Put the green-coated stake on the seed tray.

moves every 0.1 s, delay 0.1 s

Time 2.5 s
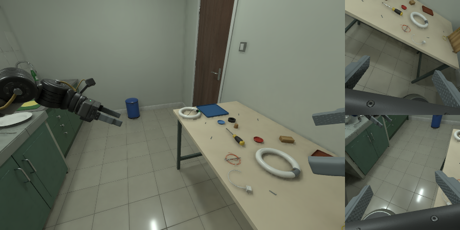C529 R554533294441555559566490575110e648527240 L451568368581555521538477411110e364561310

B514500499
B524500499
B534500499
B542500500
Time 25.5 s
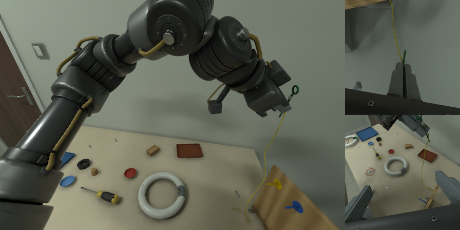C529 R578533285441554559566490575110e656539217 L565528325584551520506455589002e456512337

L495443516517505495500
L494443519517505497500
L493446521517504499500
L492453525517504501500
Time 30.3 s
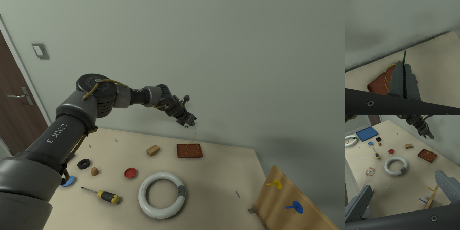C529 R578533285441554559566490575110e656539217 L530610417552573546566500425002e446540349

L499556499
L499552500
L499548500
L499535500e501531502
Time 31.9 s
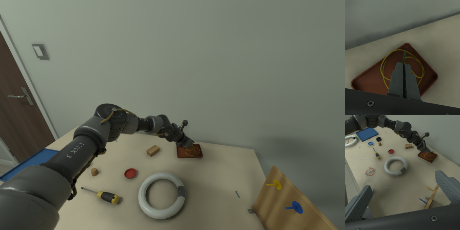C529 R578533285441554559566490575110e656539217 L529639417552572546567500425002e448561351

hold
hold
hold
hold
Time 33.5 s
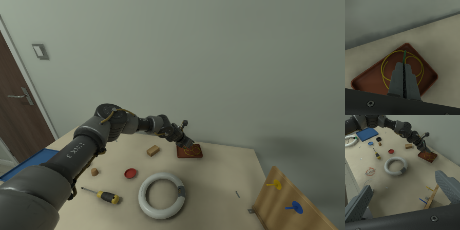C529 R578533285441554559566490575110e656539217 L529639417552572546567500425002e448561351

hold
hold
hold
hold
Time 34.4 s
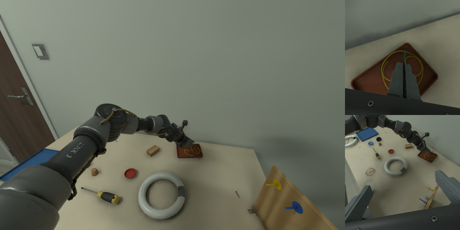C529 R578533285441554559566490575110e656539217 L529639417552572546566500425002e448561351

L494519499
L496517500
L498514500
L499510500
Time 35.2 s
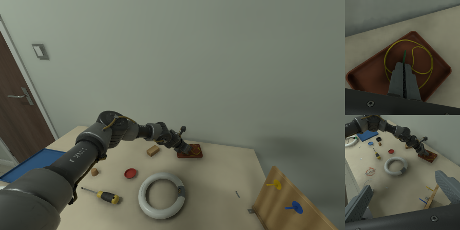C529 R578533285441554559566490575110e656539217 L527649416552572546566500425002e448567351

hold
hold
L500499500
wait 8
L500500500500500500517
hold
hold
hold
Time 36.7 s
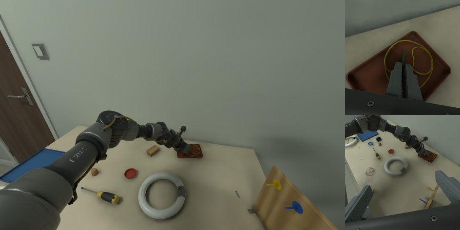C529 R578533285441554559566490575110e656539217 L527649416552572546566500425019e448567351

L500499500
L499493499
L498485498500500500503
L496475496
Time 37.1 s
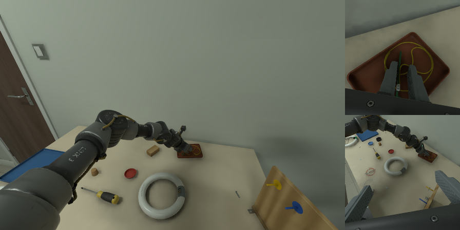C529 R578533285441554559566490575110e656539217 L527646416552572546567500425022e447565351

L494468494500500500519
L490461492
L486458488499500500523
L484458487
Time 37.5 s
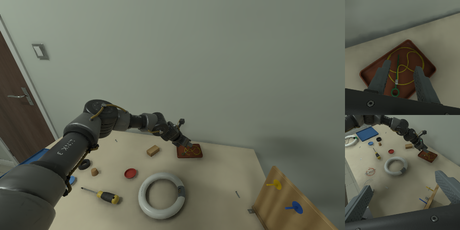C529 R578533285441554559566490575110e656539217 L523631412552572546567500425055e438554351

L485460487500500500511e478468495
L488468489
L492478492
L496489497
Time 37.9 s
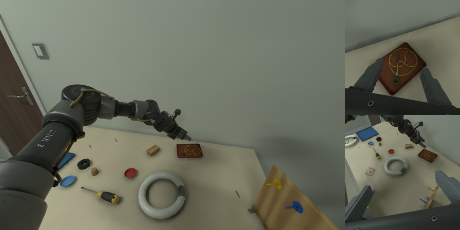C529 R578533285441554559566490575110e656539217 L518617408552572546567500426066e430543349

hold
L499500500
hold
hold
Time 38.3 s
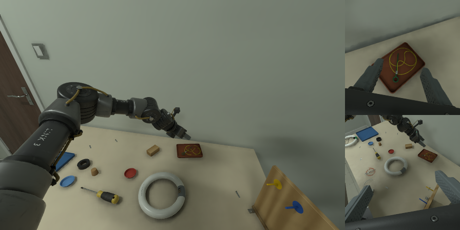C529 R578533285441554559566490575110e656539217 L517616408552572546567500425066e430542349

hold
hold
hold
hold
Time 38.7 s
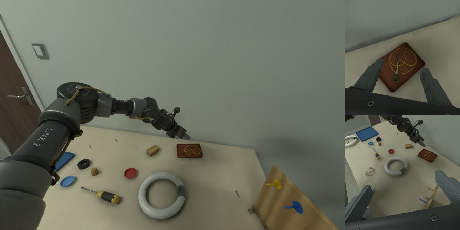C529 R578533285441554559566490575110e656539217 L517616408552572546567500425066e430542349

hold
hold
hold
hold
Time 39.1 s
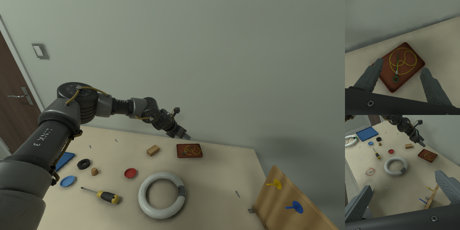C529 R578533285441554559566490575110e656539217 L517616408552572546567500425066e430542349

done
